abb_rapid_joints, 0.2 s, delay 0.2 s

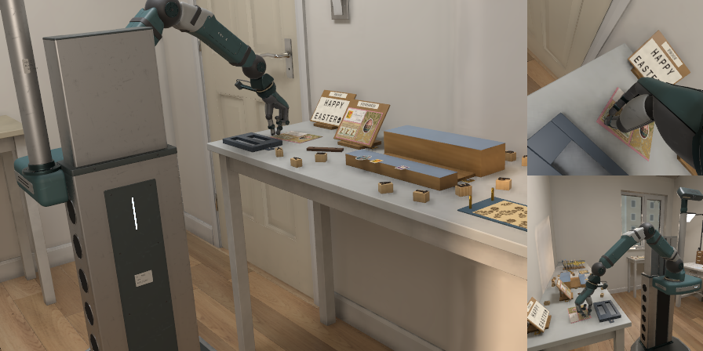R joints 84 42 88 23 0, 140 -626 820, -2 16 -99, 10 -98 -16, 0, tips 15 37 125, 16 58 126, 6 44 75. Torso joints 528. Base. Camera -1601 522 1283, 81 -51 -28, -55 -83 -8
MoveAbsJ [84.1,41.8,87.5,22.7,0.0], vmax, fine, tool0;
g_MoveTo 0.0;
Set_thumb [15.1,36.6,124.5];
Set_index [15.8,57.5,125.8];
Set_middle [6.4,43.6,74.7];
Set_torso [527.6];
Set_base [0.0,0.0,0.0];

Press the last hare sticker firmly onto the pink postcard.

MoveAbsJ [84.2,43.8,85.4,25.4,-0.1], vmax, fine, tool0;
Set_thumb [15.1,36.5,124.3];
Set_index [15.8,56.5,124.8];
Set_middle [6.3,43.5,74.1];
Set_base [0.1,0.0,0.0];
